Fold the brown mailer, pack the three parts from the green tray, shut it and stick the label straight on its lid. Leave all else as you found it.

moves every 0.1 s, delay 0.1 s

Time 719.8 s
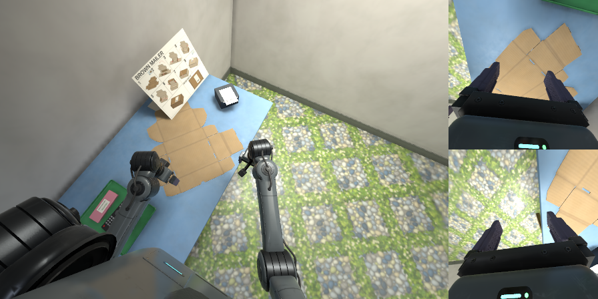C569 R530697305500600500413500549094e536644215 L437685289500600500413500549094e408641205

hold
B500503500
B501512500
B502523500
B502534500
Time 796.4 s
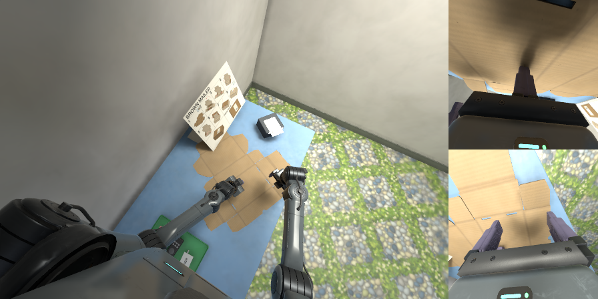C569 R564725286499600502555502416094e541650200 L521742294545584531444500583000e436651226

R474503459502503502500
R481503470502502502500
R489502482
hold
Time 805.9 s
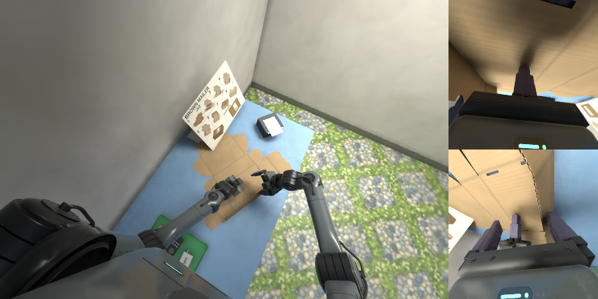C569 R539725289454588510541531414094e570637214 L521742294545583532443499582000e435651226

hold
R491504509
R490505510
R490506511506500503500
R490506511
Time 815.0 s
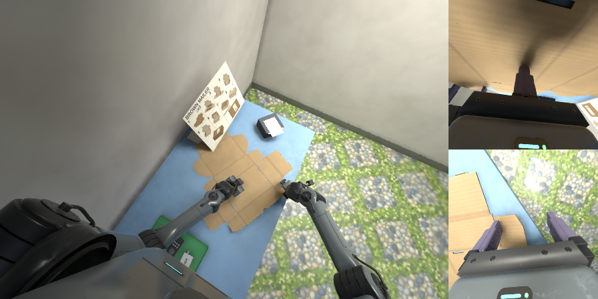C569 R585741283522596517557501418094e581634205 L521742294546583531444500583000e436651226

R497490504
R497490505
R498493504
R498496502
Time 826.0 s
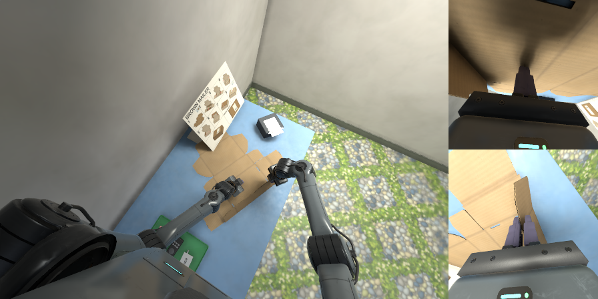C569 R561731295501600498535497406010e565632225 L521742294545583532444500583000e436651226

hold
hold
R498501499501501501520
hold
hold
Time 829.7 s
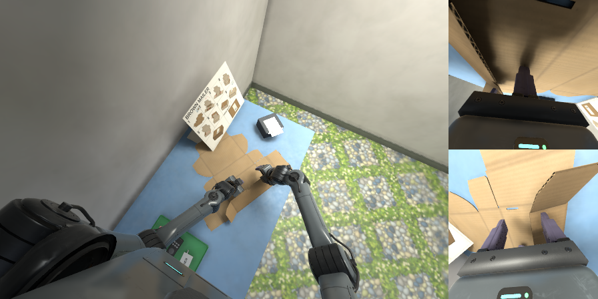C569 R548735304483596524555529422071e567636218 L521742294545583532443499583000e436651226

hold
hold
hold
hold
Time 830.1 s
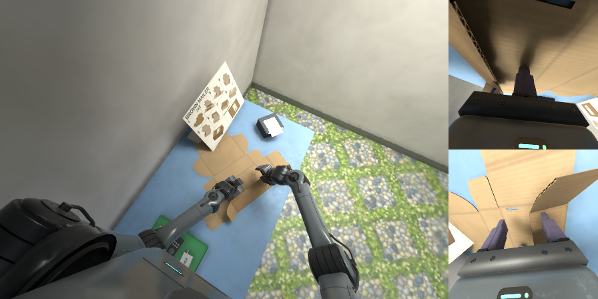C569 R548735304483596524555529422071e567636218 L521742294545583532443499583000e436651226

hold
hold
hold
hold
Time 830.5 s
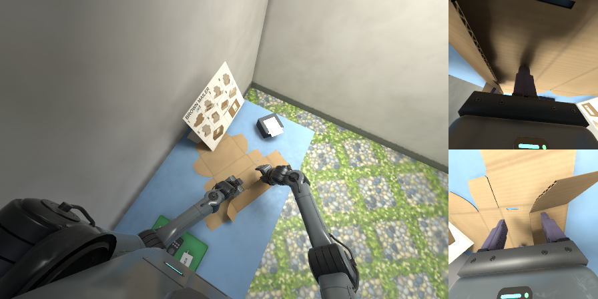C569 R548735304483596524555530422071e567636218 L521742294545583532443499583000e436651226

R498500497
R500495495
R502492493
R503490491
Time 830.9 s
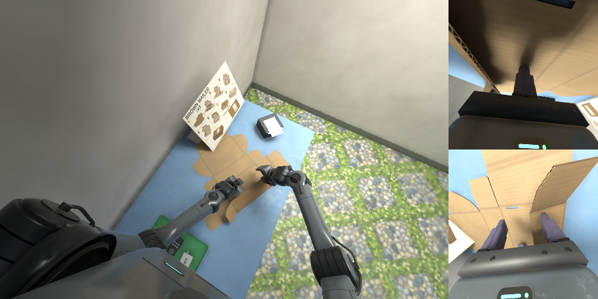C569 R549733303483595525555530422071e568636216 L521742294545583531444500583000e436651226

R505490489
R507491488
R507492487
R507495485499500499470
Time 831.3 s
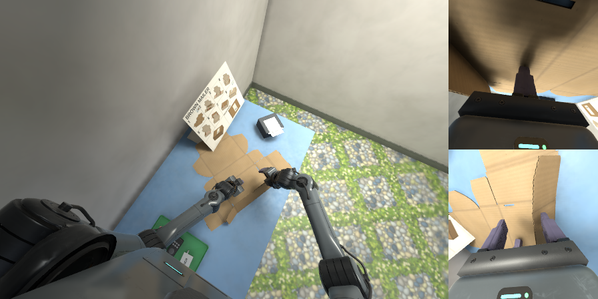C569 R552729298483595525554531422071e573637210 L521742294545583531444500583000e436651226

R504502476493500495500
R499509467487500491460 L494516495
R494513465484500489500 L494515496
R493513469484500489460 L495512497499500502500
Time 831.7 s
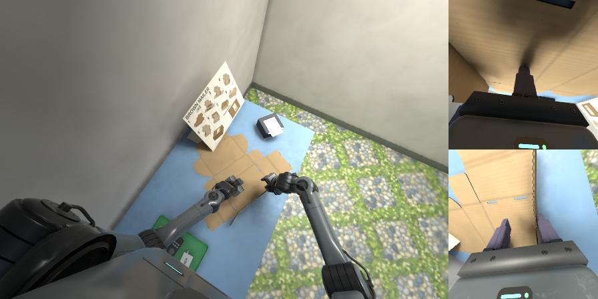C569 R552730287492599513556515419049e575637207 L521742294545583531444500583000e436651226

R497508479489500493468 L495502497
R499505487496500498472 L495490497
R500504491 L497470499499501502500
R500504495499500500500 L499455502500503504500
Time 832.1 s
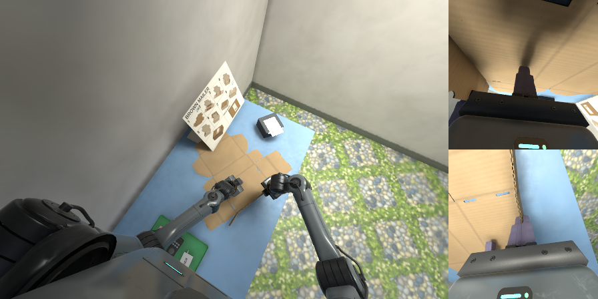C569 R552731280500600501557501418003e571638210 L520739294544585531444499583000e435651225

L497455509501508513500
L495462513501514522500
L494470516501517527500
L492478516501518529500
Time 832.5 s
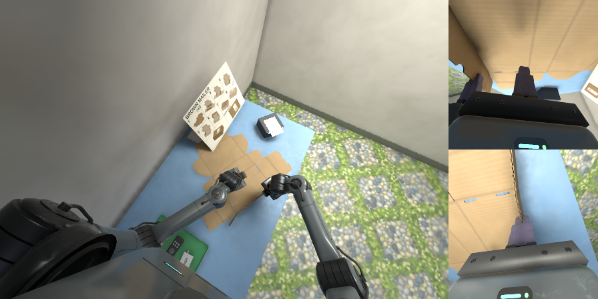C569 R552731280500600501557501418003e572638209 L519720298528592527459486590000e431652230

L491484517501518529500
L490486518501518529500
L489485519501518530500
L490484520501519530500
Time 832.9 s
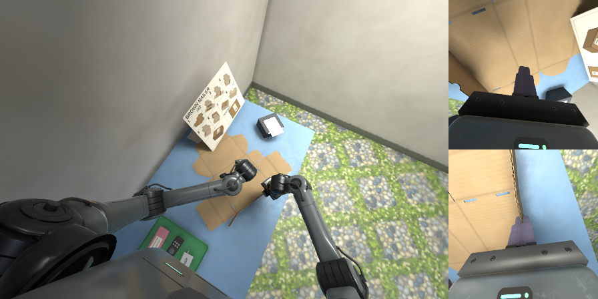C569 R552731280500600501557501418003e572638209 L515713306493596527494473596000e434651261

L491484520501518529500
L491484520501518529500
L491482520501518529500
L492481520501518529500
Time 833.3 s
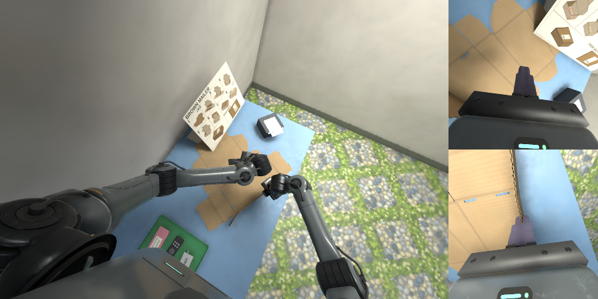C569 R552731280500600501557501418003e572638209 L511705315461585536533477591000e445642279

L493482520501518529500
L494482520501517528500
L496485516501514522500
L497490511501510516500
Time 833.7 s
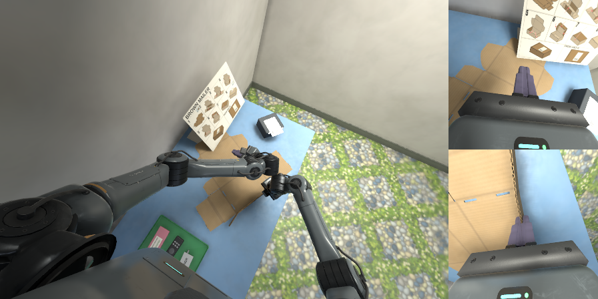C569 R552731280500600501557501418003e572638209 L508697324441562551562495578000e455635286

L499495505500505508500
L500499501
L500500500500500500500
hold
hold
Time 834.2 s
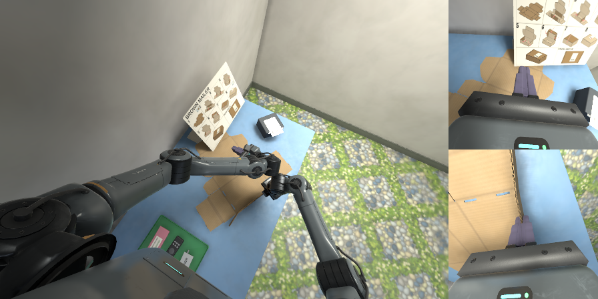C569 R552731280500600501557501418003e572638209 L508695327438555556568502574000e458633288

hold
L499501499
L499501498
L499501498
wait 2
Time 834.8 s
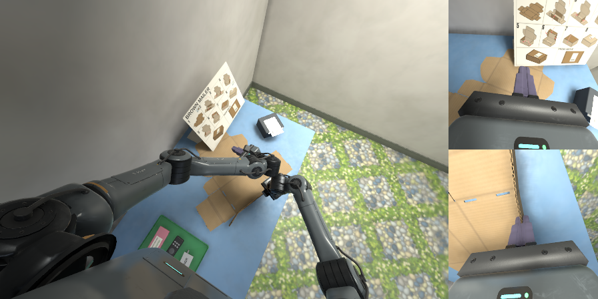C569 R552731280500600501557501418003e572638209 L508695326438555555568502574000e457633288

hold
Re498505499 L500504500e500503500
Re499509498 L500508500e500508500
Re500512499 L500511499e500511500
Re501512500 L500512499e500512501
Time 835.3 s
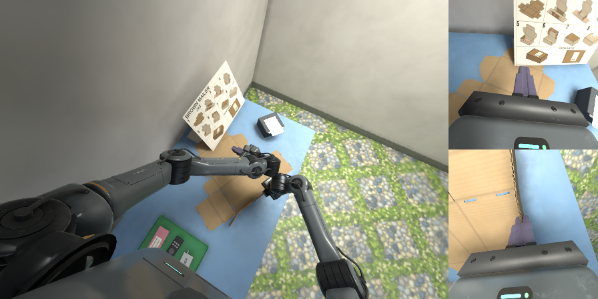C569 R552730280500600501556501417003e572638209 L508696326438555555567502574000e458633287

Re501510500 L499511499e500510501
L500506499e500506500
hold
hold
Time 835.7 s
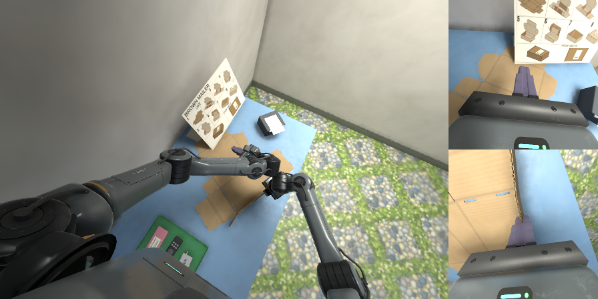C568 R553725286500600501558501419003e575638215 L508695331437555554566502575000e459632291

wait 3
R501503497
R502502497
R504503498499498499500
R508503500499497499500
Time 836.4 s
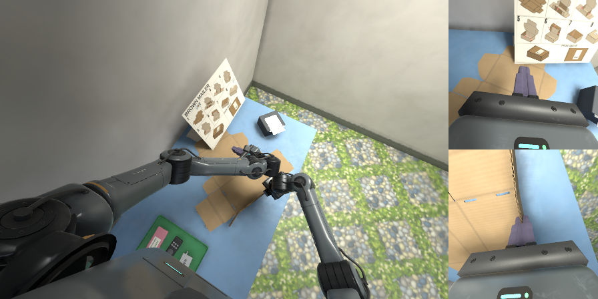C568 R554725286499600501558501419003e575638215 L508695331437555554566502575000e459632291

R512503502499497499500
R516503503499496499500
R518503503500496499500
R518503504500496500500 L500500500
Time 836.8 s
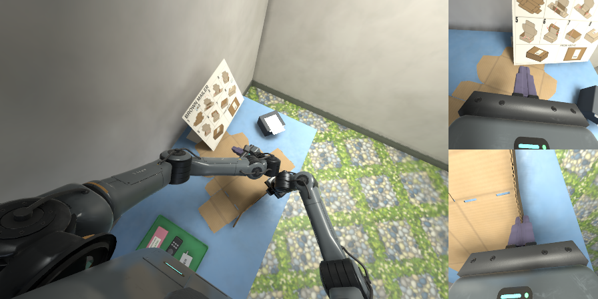C568 R558725287500600500562500422003e577636216 L508695331437555554566502575000e459632291

R518503504499496499500
R518503504499496499500
R518503504500496499500
R518503504500496499500
